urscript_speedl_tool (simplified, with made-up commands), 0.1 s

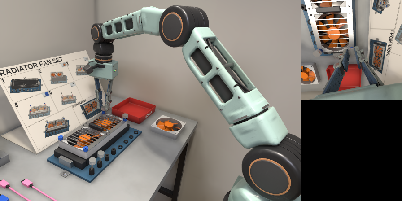R -156 399 794, 0 100 1, -97 0 25, 19. Base. Camera 505, 4 42 91, 100 -9 0

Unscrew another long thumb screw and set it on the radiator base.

speedl(in_tool([0.000, 0.000, 0.000, -0.01, 0.00, -2.10]), a=5)
rq_move(233)
set_base([0.000, 0.000, 0.00])
